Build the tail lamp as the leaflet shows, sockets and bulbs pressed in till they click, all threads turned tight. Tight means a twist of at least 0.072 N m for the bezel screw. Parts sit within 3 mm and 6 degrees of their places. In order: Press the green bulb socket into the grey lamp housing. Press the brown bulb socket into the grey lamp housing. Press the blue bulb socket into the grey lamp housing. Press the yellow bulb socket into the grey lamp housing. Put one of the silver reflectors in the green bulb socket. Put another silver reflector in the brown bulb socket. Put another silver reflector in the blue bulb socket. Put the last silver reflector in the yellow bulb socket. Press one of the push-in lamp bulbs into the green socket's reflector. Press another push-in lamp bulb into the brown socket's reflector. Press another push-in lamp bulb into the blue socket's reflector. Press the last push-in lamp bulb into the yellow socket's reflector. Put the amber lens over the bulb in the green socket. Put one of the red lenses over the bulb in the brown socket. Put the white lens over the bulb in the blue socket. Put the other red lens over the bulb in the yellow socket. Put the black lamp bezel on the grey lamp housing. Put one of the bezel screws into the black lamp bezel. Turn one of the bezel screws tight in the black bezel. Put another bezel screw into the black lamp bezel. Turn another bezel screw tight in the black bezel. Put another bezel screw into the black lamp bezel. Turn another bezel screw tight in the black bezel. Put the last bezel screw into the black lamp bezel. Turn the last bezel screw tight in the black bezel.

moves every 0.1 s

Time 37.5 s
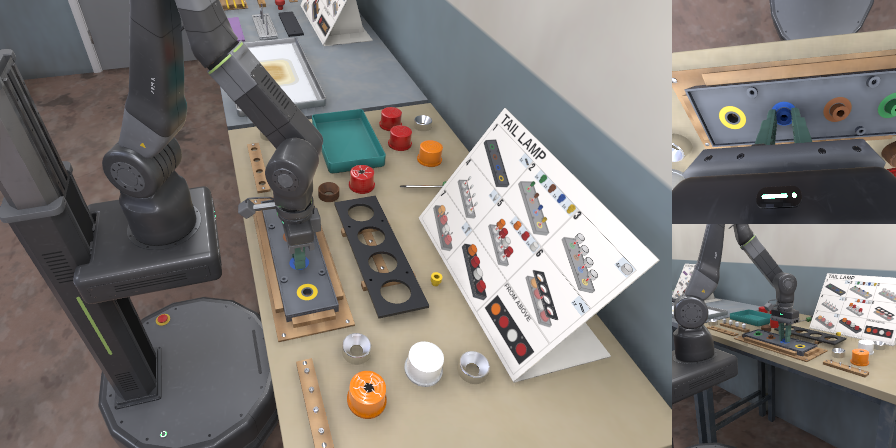C543 R482684416500600500475500597020e440548445

R500510500
hold
hold
R499504500
R499500500500500500510
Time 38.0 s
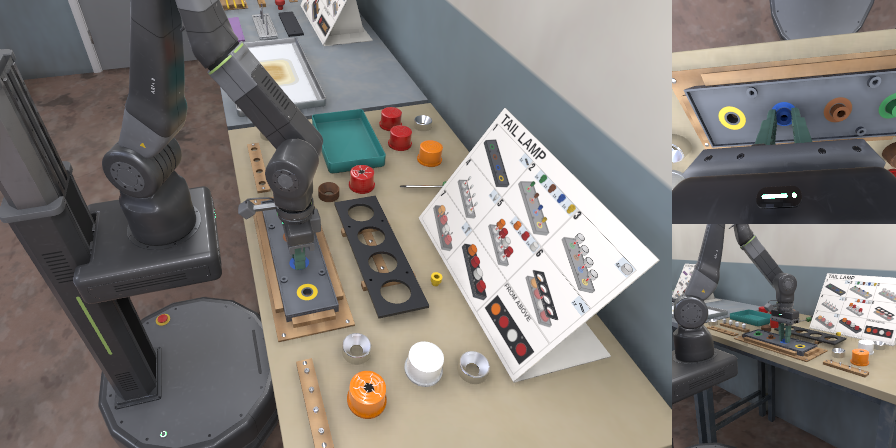C543 R482684416500600500475500597020e440548445

hold
hold
hold
hold
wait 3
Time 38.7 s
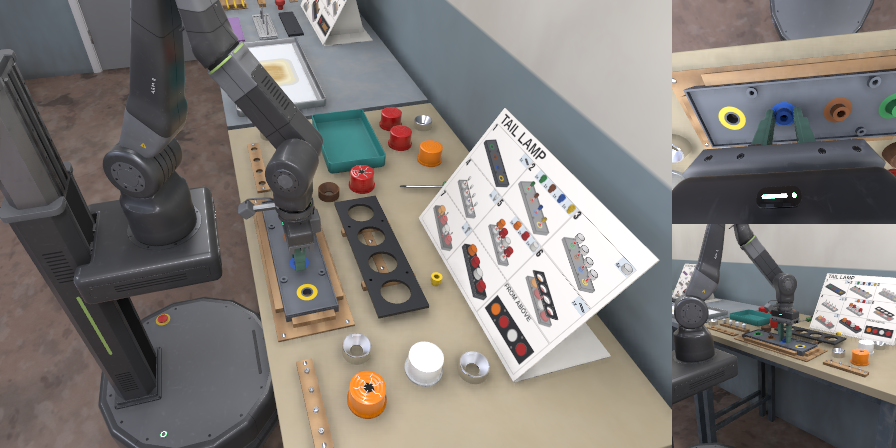C543 R482684416500600500475500597030e440548445

R500499500
hold
hold
hold
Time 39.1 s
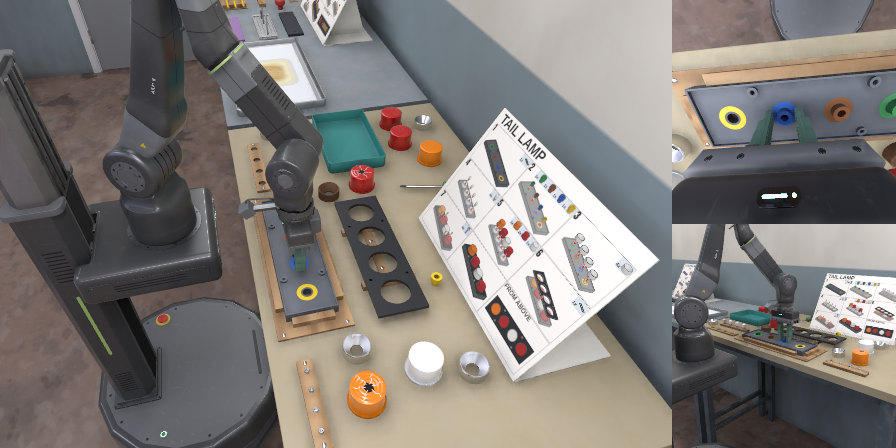C543 R482684416500600500476500597030e440548445

R502488501
R508476500
R523474497
R538479495500500500509
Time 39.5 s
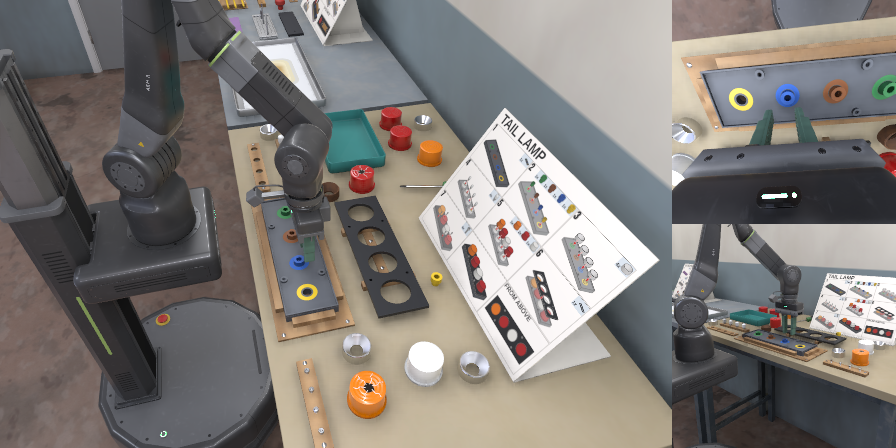C543 R489675415500600500476500597030e436546446

R548488494
R550495493
R551499492
R551499493
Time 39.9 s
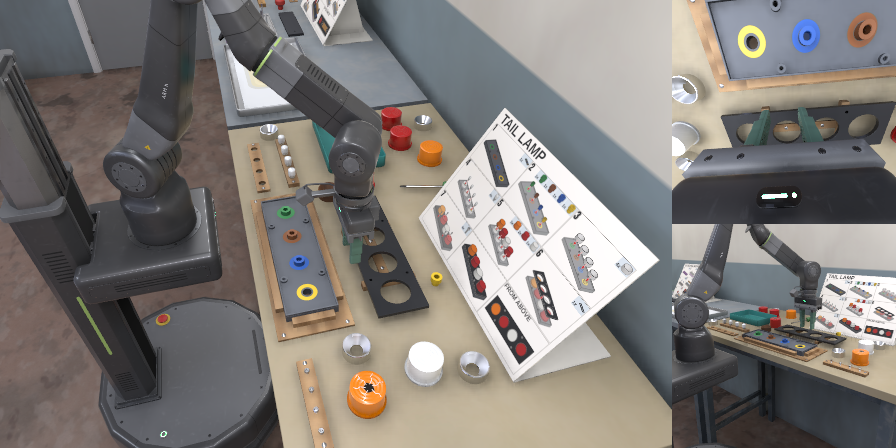C543 R511673412499600500476500597039e448551444

R551500493
R551500493
R551500493
R550499494
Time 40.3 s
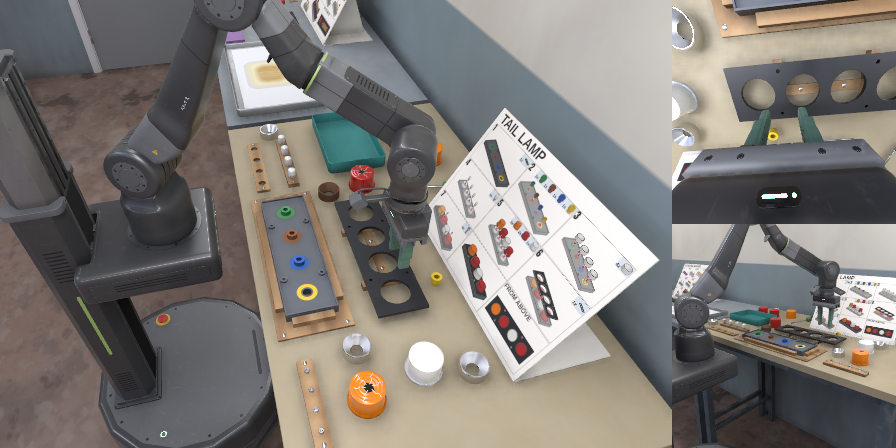C543 R534673409499600500476500597039e463560441

R547501494500500499500
R542503494
R529506496
R517508498
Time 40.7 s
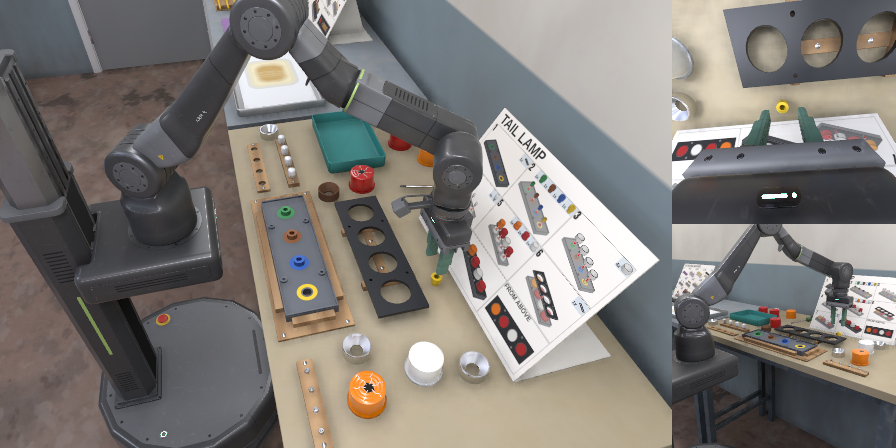C543 R550676407500600500476500597039e475570440

R507506499
hold
hold
hold
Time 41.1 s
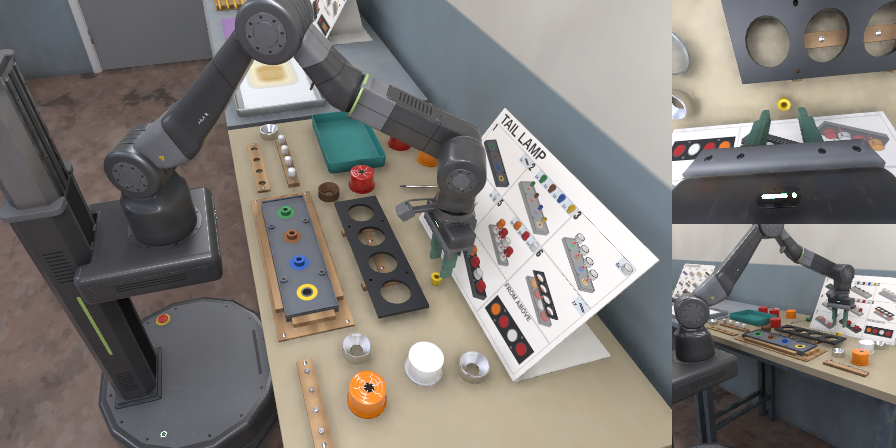C543 R551677407500600500476500597039e477572439

hold
hold
R498499501
R498498501
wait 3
R498508501
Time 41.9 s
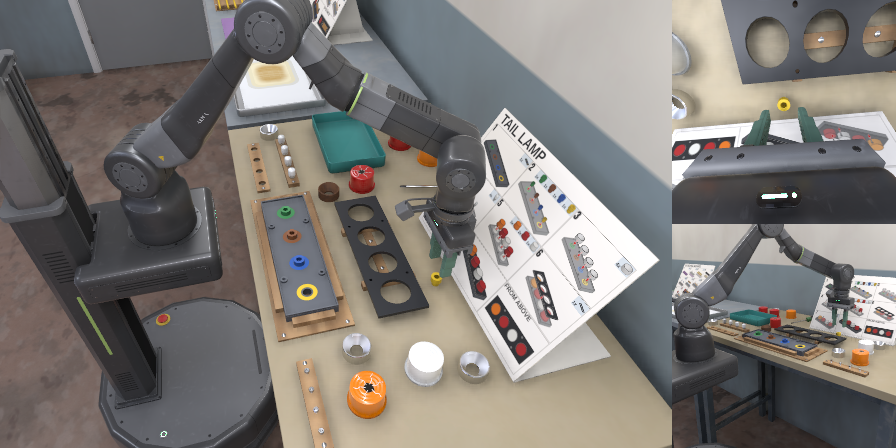C543 R551677407500600500476500597039e477572439

R498516500
R498518500
R498516500
R498513501
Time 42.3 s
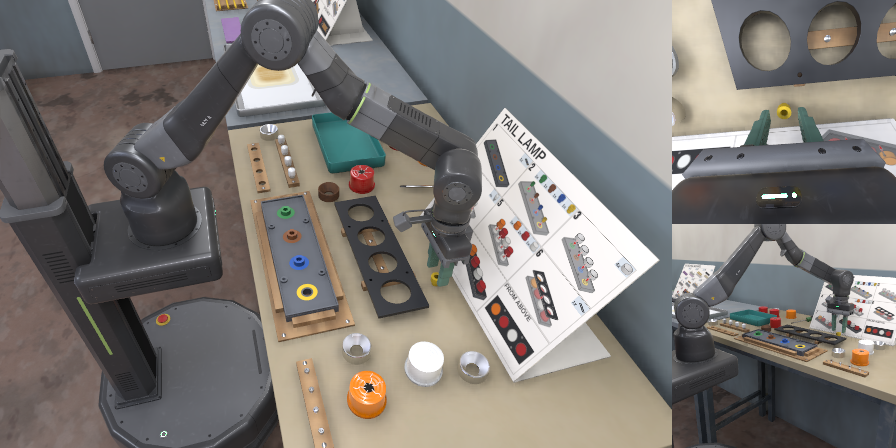C543 R550684407500600500476500597039e479575439

R499509501
R499504501
hold
hold
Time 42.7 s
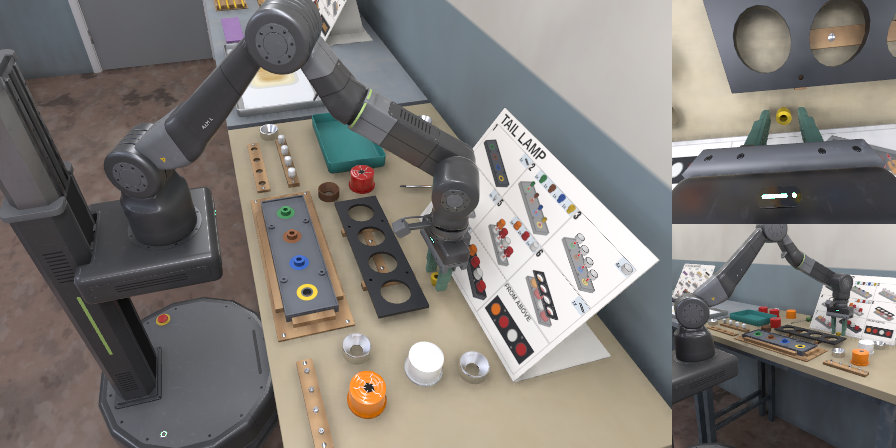C543 R550687407500600500476500597039e480576438

R499499500500500500460
hold
hold
hold
hold
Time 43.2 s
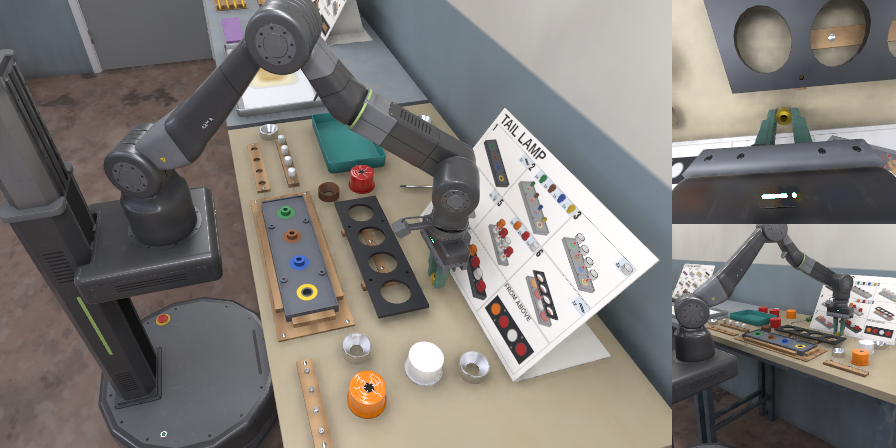C543 R550687407500600500476500597020e480576438

hold
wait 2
R498486501
R494474500
R482466498
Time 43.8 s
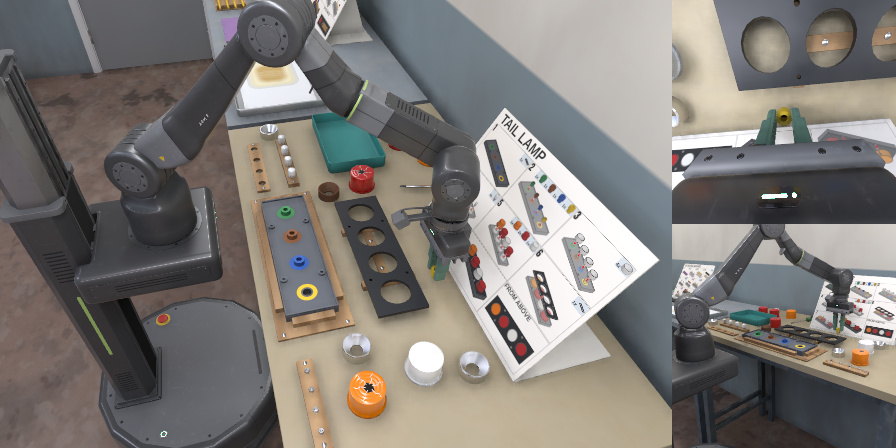C543 R549680407500600500476500597020e478573439

R468468496
R457477495
R451488495
R449496494
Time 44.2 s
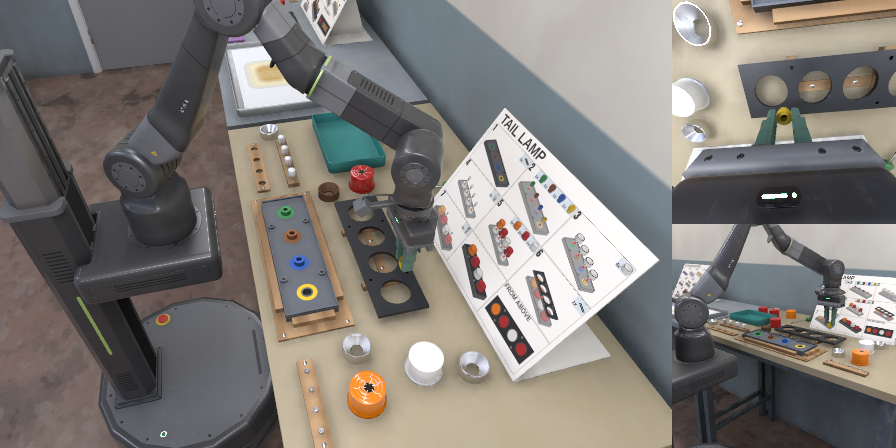C543 R530672404500600500476500597020e464561439

R448498494
R448499494
R448499494
R448500494
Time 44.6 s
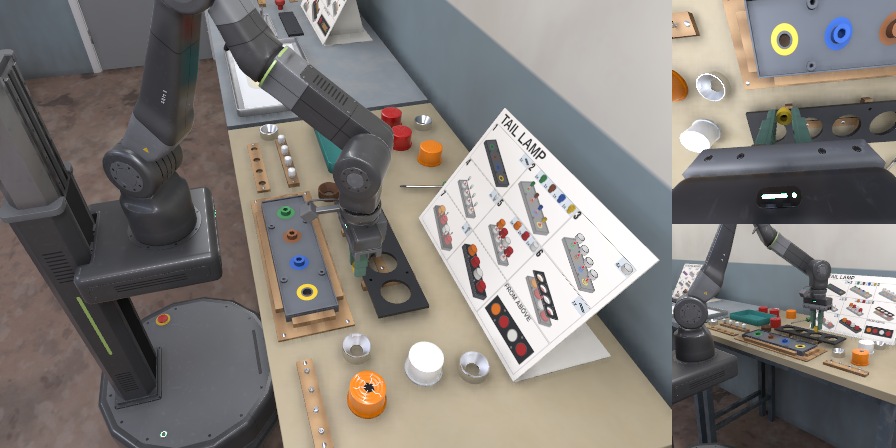C543 R508672401500600500475500597020e450553439

R449501494
R452503494
R458506495
R471511497
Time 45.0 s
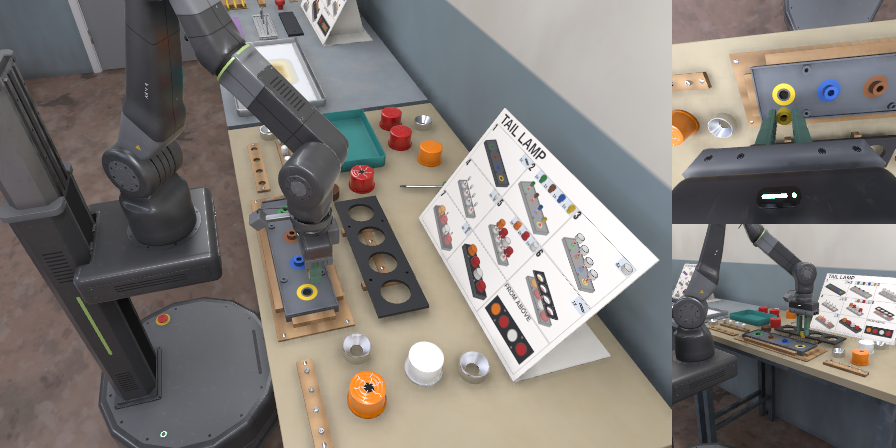C543 R489674398500600500476500597020e440548438

R484513499
R494509500
hold
hold
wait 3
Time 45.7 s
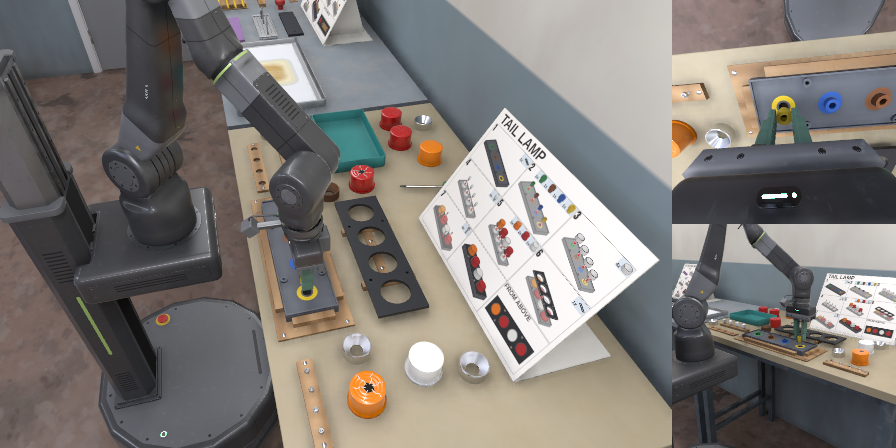C543 R486677398500600500476500597020e440549437

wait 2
R500507500
R500514500
R500516500
R499513500
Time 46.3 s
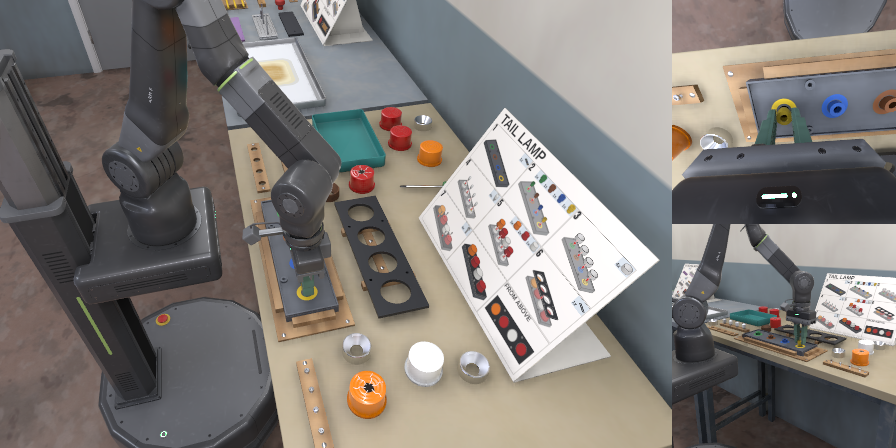C543 R487682397500600500476500597020e444551435

R499510501
R499510501
R499512501
R499513501
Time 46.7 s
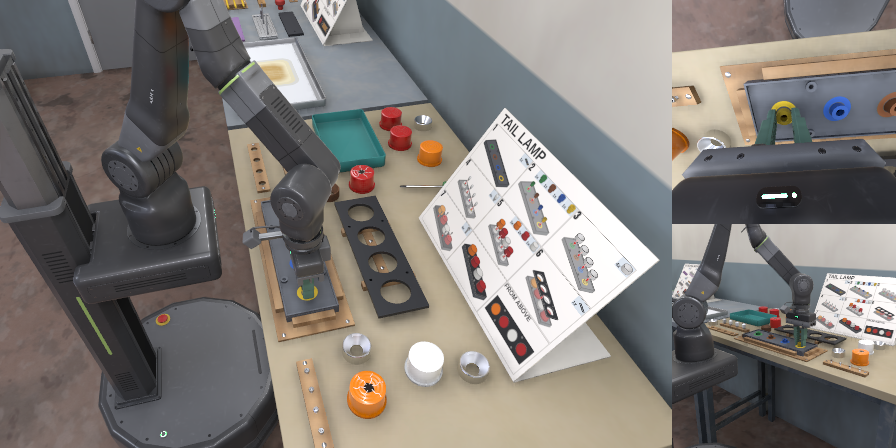C543 R487684397501600500475501597020e445551435

R499512501
hold
hold
R499505501
R499501501500500500510
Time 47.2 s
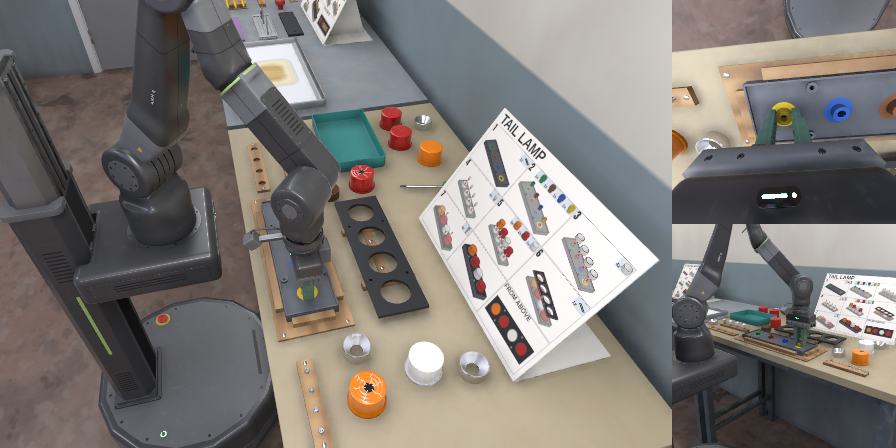C543 R487685397501600500475500597020e446552435

R499500501
hold
hold
hold
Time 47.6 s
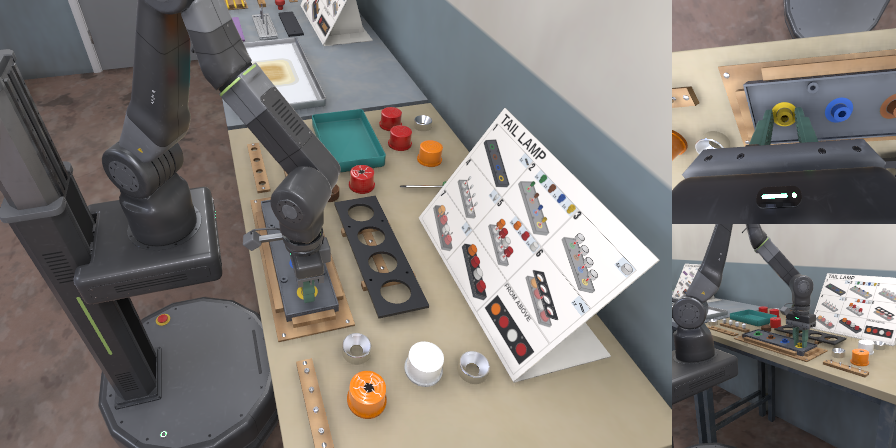C543 R487685397500600500475500597030e445552435

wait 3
R501487499500499500500
R504474494500497500500
R514472481500494500500
R524479468500492500537
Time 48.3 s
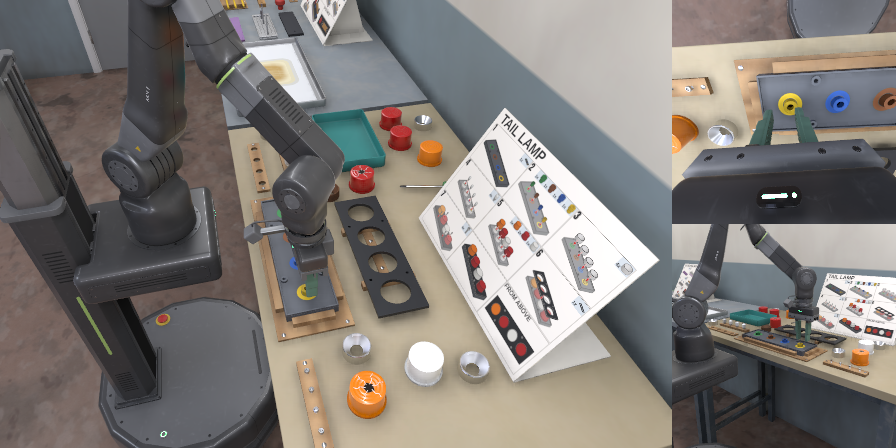C543 R489676394500600500471500596030e442550435

R530488460500490500500
R531496458500490500500
R531501459500491500500
R528503464500492500500
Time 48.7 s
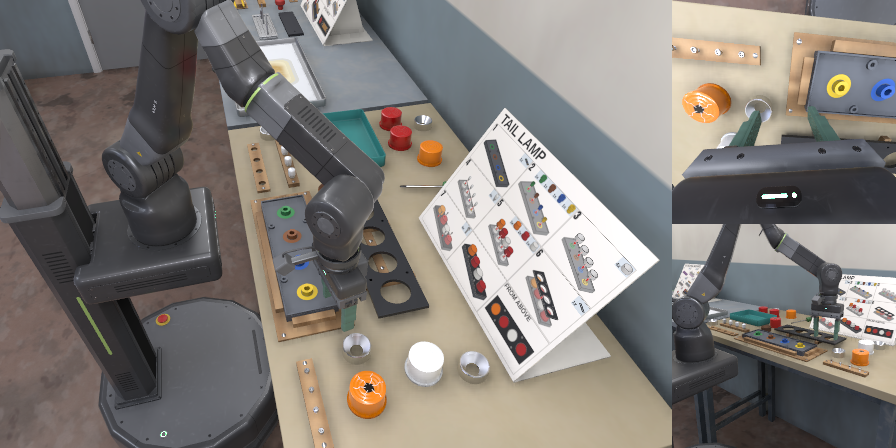C543 R503674376500600501458499591067e451557426

R520507474499494500500
R511509485499496500500
R504506494
hold
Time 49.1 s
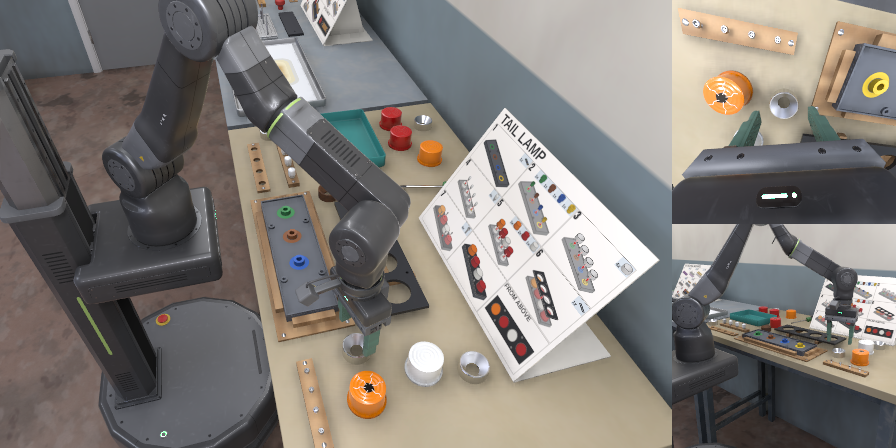C543 R510677368499600500452499588067e457562420

hold
hold
R499509501
R499518501
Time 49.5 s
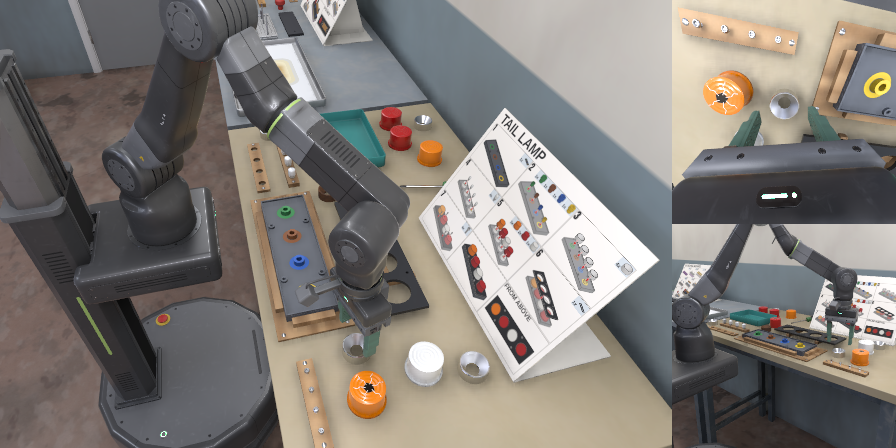C543 R509678368500600500452500588067e458563420

R499521501
R500518501
R499515502
R499511501
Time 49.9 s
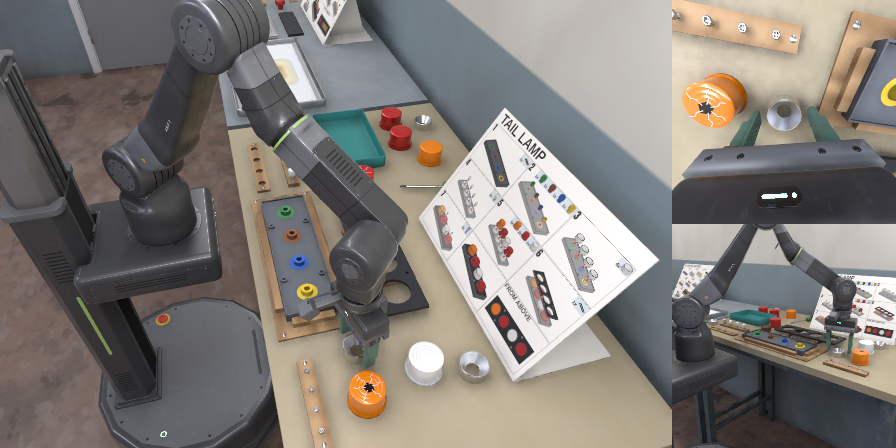C543 R510687368500600500452500588067e461566418

R499505501
hold
hold
R499499500500500500478
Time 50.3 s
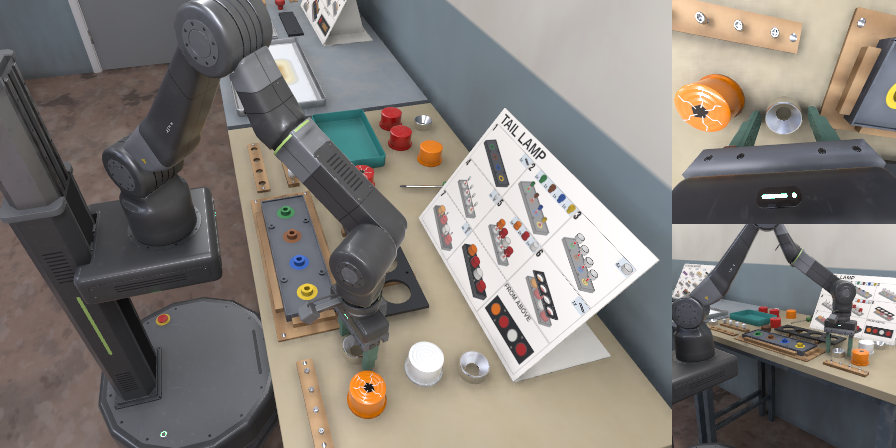C543 R510688368500600500452500588067e462567417

hold
hold
hold
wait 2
R498486503500501499495
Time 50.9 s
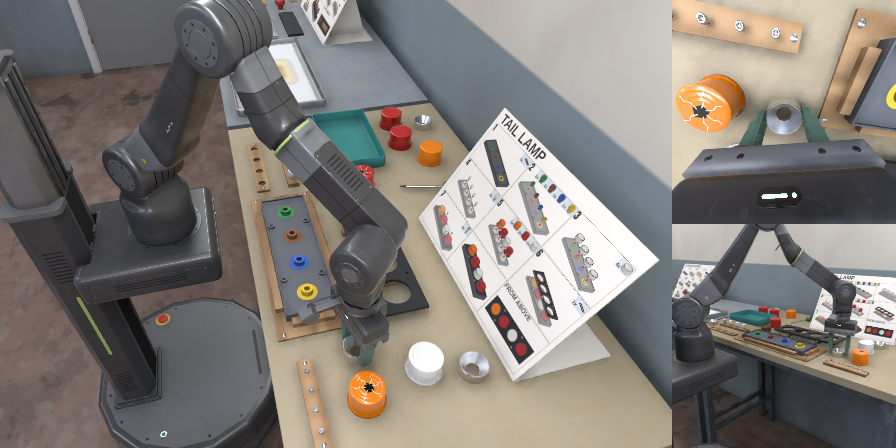C543 R510688368499600500452500588049e462567417

R497473507
R491466519500502500500
R486468532500504501500
R481478543500504500500
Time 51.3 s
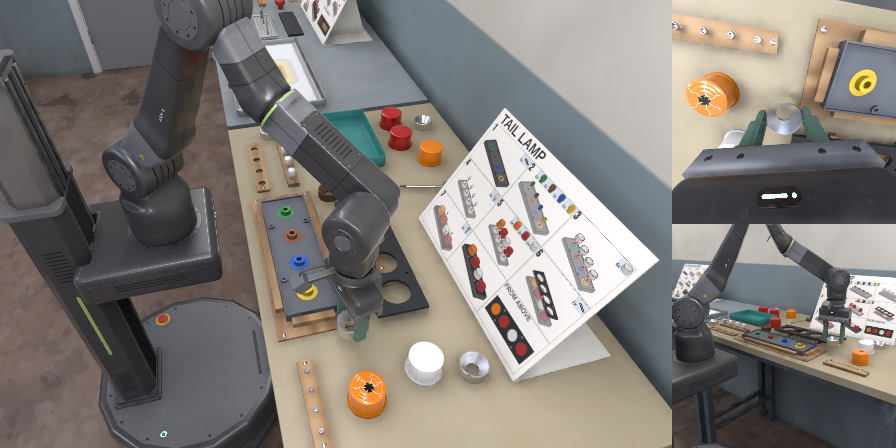C543 R506676376500600500455500589049e454558425

R479489548500504500500
R478496550500504500500
R479499551501504500500
R479500551501504500500
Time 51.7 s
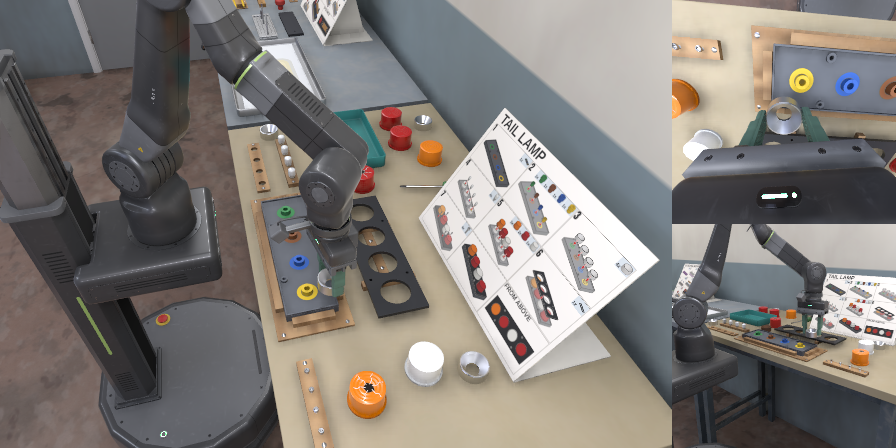C543 R497673397500600500460500592049e444550437

R479499550500504500500
R478499551500504500500
R478499551501504500500
R478499550501504500500
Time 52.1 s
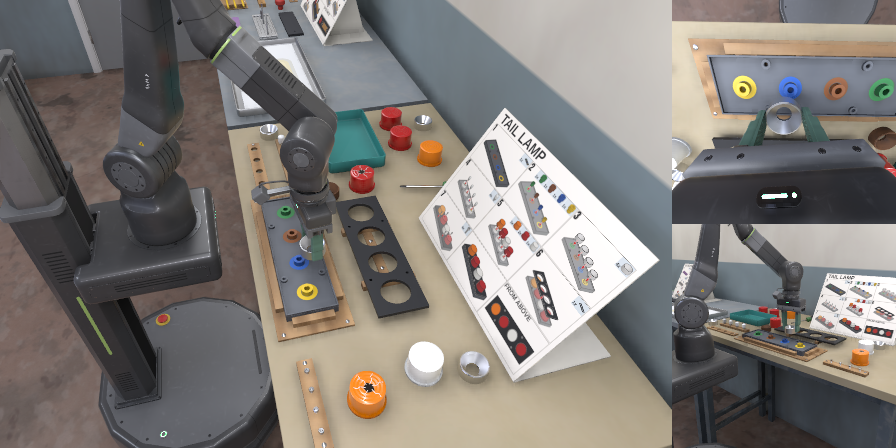C543 R489673416500600499465501594049e433545448

R478500550501504501500
R479500551500504500500
R479500550500504500500
R480501548501503500500
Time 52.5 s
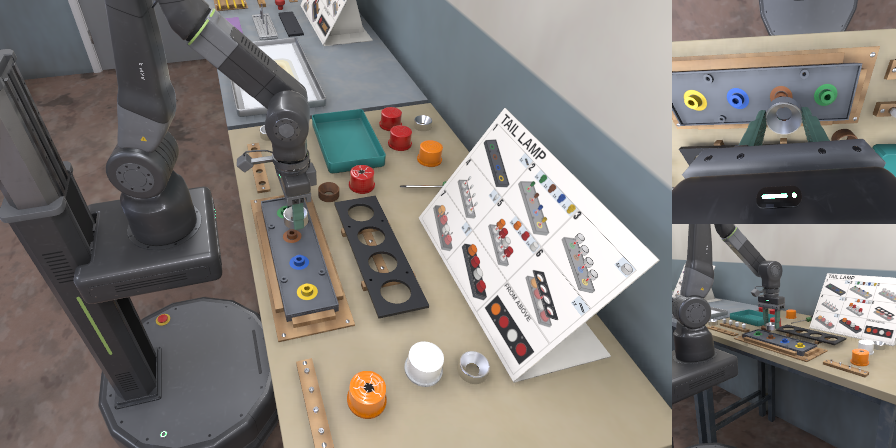C543 R478673440500600499472501596049e423542455

R482503543501503500500
R487507531
R493510519501502500500
R498508508
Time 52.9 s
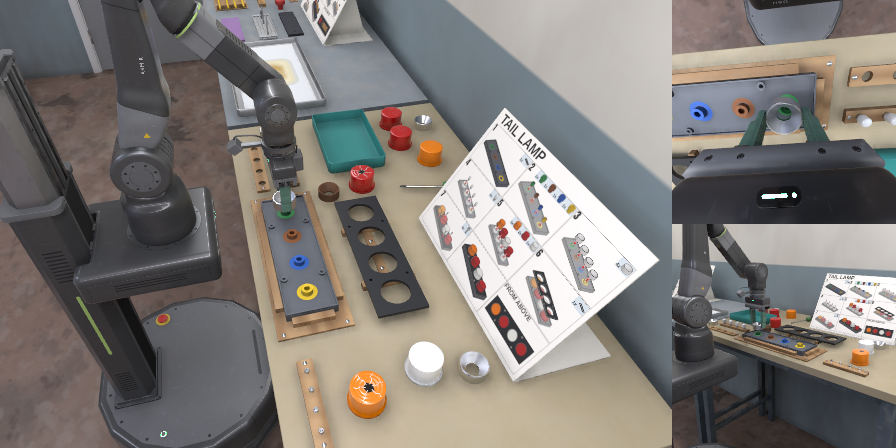C543 R472676454500600500476500597049e419542459

hold
hold
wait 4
R500500500
hold
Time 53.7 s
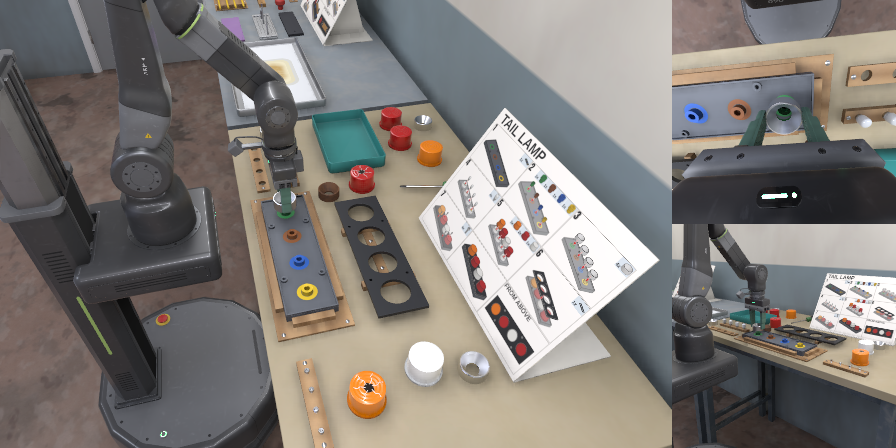C543 R472677454500600500476500597049e420542459

hold
R500506500
R500512501
R500514501
R499512500
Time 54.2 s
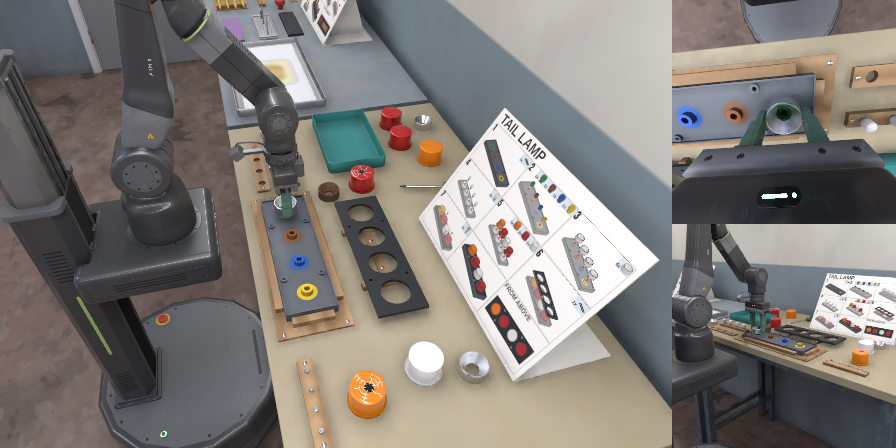C543 R473681454500600500476500597049e425543460

hold
R500502500
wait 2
R500500500500500500510
hold
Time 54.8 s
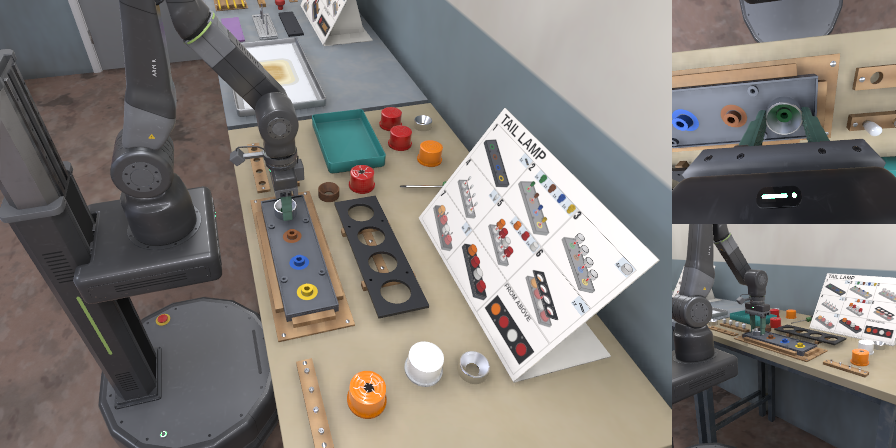C543 R472683454500600500476500597049e427544461

hold
hold
R499500500
hold
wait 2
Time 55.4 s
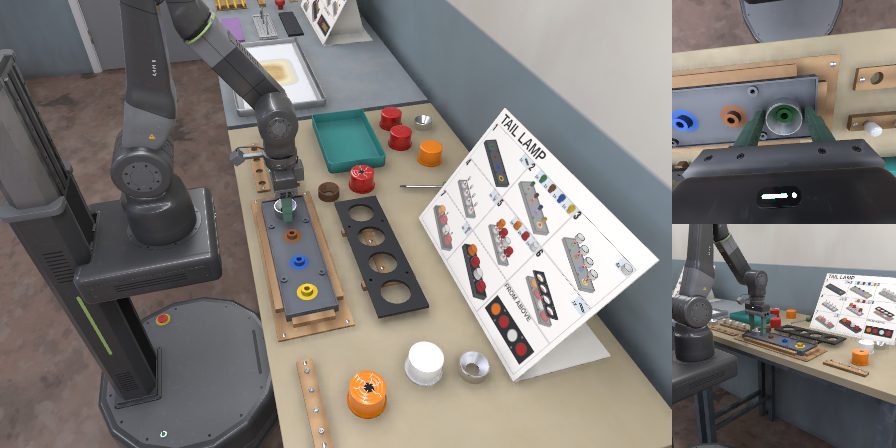C543 R472683454500600500476500597059e428544461

R500486501
R499473506500501500500
R495475524500505500500
R491485544500508500509
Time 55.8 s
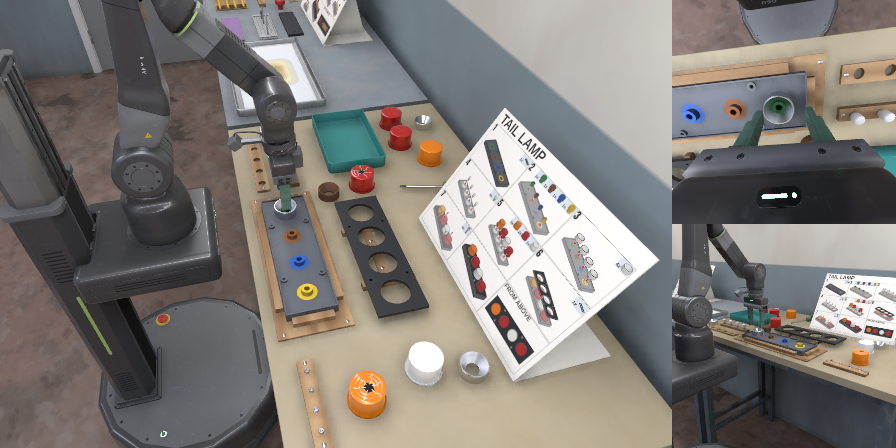C543 R472675459500600500479500598059e417542459

R490493554500509500500
R489498556500509500500
R489500556501509500500
R489500557501510501500
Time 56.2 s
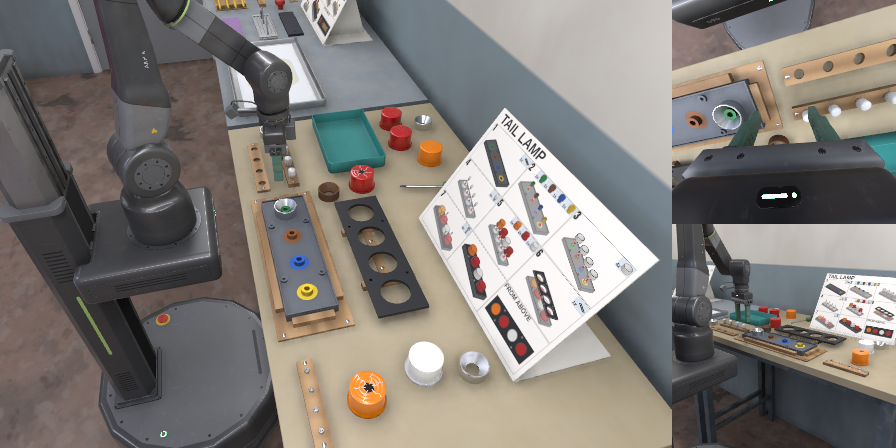C543 R467673482501600499492501600068e413541463

R489500557501510501500
R489501556501509500500
R489501556501509500500
R489500556501510500500
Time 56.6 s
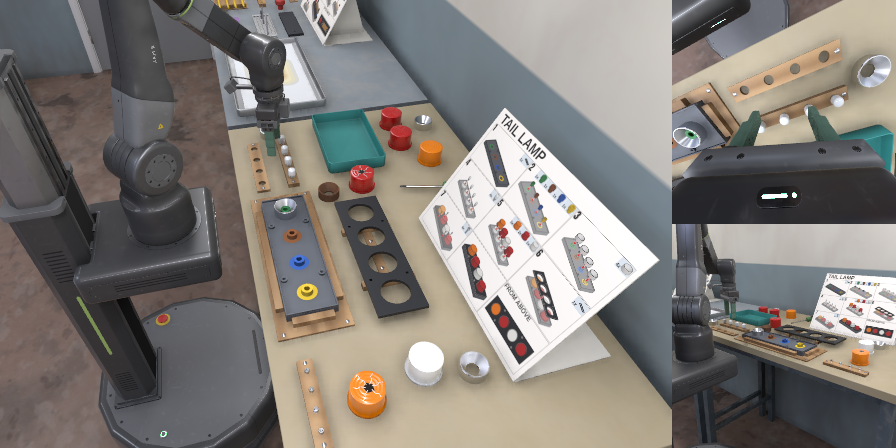C543 R462673506500600499507501600068e415543472

R489500557501510500500
R489501556501509500500
R490502554501509501500
R491504549501509501500
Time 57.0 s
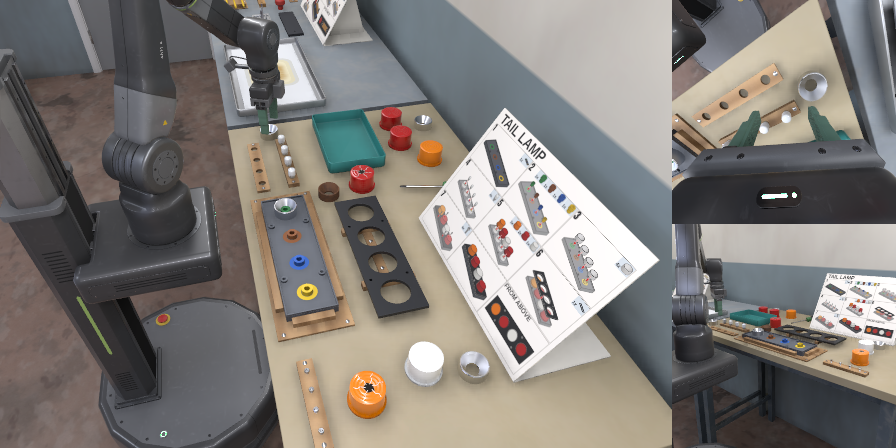C543 R457673530500600499521500598068e416545484

R494508535501506500500
R496510521501504500500
R498507509
hold
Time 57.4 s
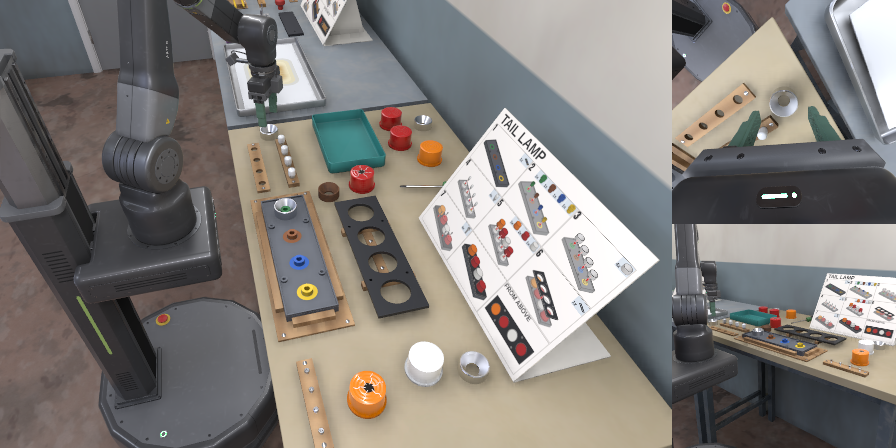C543 R455677541500600500527500596068e418548493

R500500499
R500499499500500500500
hold
R500501499
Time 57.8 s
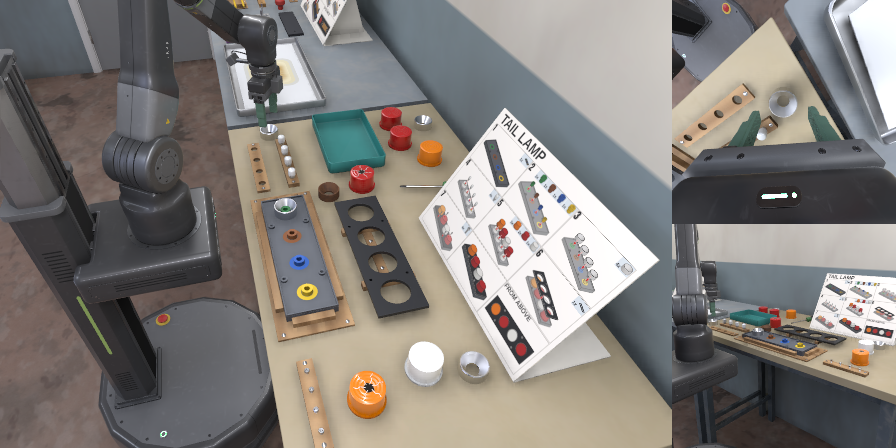C543 R455677541500600500527500596068e418549493

R499509499
R498517498
R498521499
R499520499
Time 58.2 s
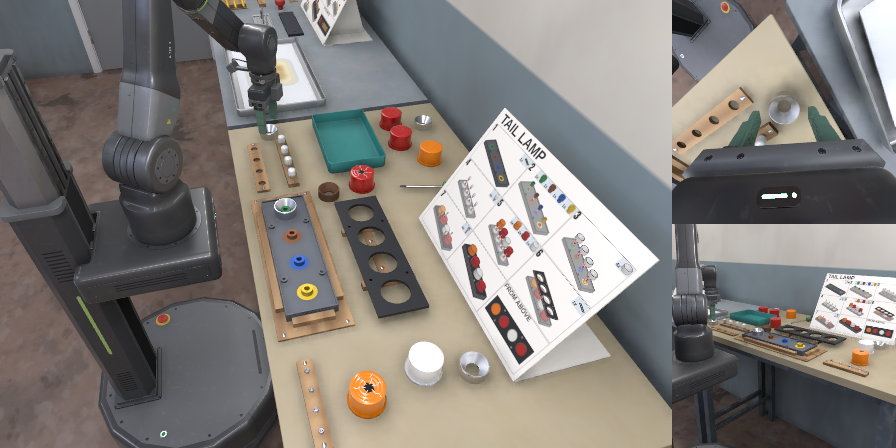C543 R454683541500600500527500596068e419551497

R500516499
R500510499
R500505499
hold
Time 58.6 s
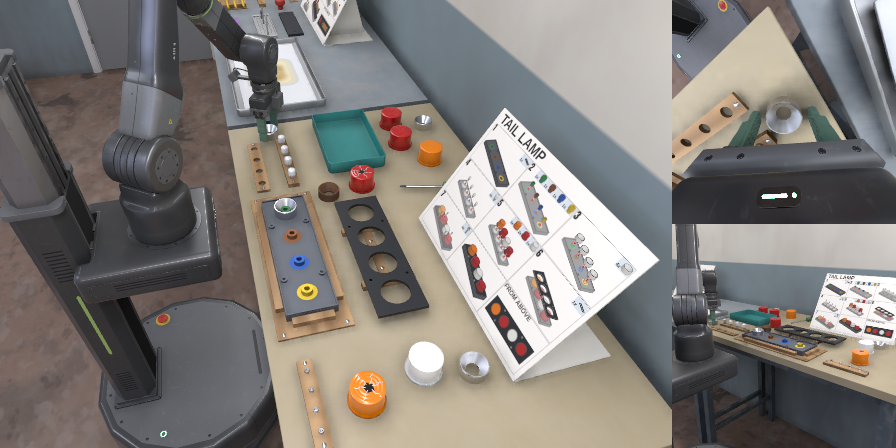C543 R454688541500600500527500596068e421553502

hold
R500499499500500500478
hold
hold
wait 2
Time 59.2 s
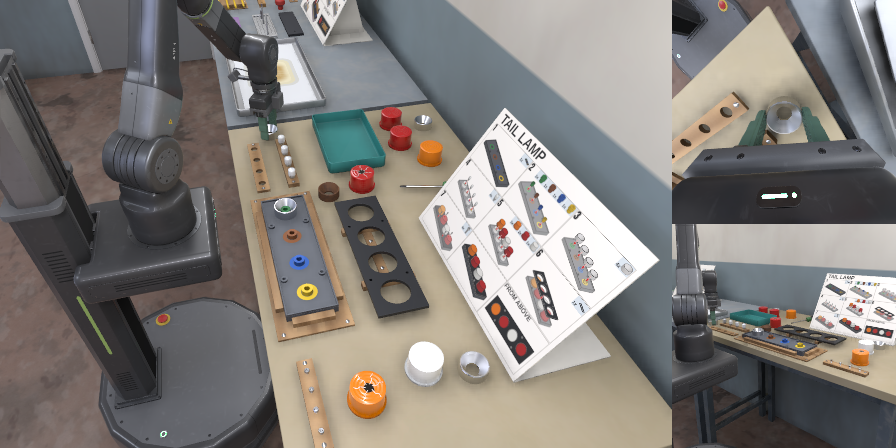C543 R454688541500600500527500596050e421553502

hold
hold
R499500499500500500495
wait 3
R501486497500499500500
R501472493500497500500
